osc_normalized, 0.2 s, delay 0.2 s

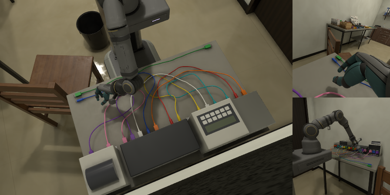R 455 -265 74, 24 -52 -82, -91 -41 -1, 7, tips 13 25 104, 13 53 105, 5 36 63. Base. Camera 845 -157 974, -34 9 -94, 37 93 -5

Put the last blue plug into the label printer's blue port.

[-0.129, -0.110, -0.046, 0.021, 0.001, -0.189, 0.82, 0.000, 0.000, 0.000, 0.000, 0.000, 0.000, 0.000, 0.000, 0.000, 0.000, 0.000, 0.000]
